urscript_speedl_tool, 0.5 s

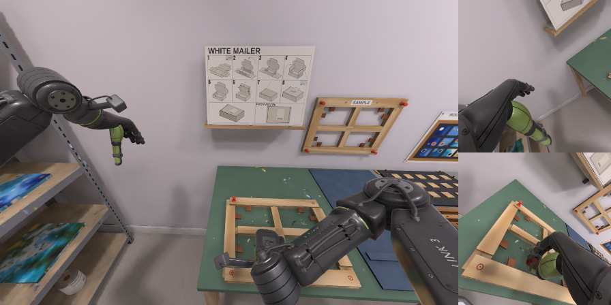R 99 512 222, 7 99 7, 20 -9 98, 1, tips 15 37 125, 23 54 125, 7 54 126, -10 43 56, -22 42 51. L -308 252 405, 0 100 1, -5 1 -100, 96, tips 15 12 123, 21 -106 124, 4 -106 125, -13 -107 122, -28 -104 102. Base. Camera 589, 0 54 84, 100 0 0

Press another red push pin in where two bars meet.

speedl(in_tool([0.142, -0.082, 0.011, -0.05, 0.01, -0.27]), a=5) # right
rq_move(255) # right
set_thumb([0.000, 0.000, 0.000]) # right
set_index([0.000, 0.000, 0.000]) # right
set_middle([0.000, 0.000, 0.000]) # right
set_ring([0.000, 0.000, 0.000]) # right
set_little([0.000, 0.000, 0.000]) # right
speedl(in_tool([-0.001, 0.000, 0.000, 0.00, 0.00, 0.00]), a=5) # left
rq_move(0) # left
set_thumb([0.000, 0.000, 0.000]) # left
set_index([0.000, 0.000, 0.000]) # left
set_middle([0.000, 0.000, 0.000]) # left
set_ring([0.000, 0.000, 0.000]) # left
set_little([0.000, 0.000, 0.000]) # left
set_base([0.000, 0.000, 0.000])
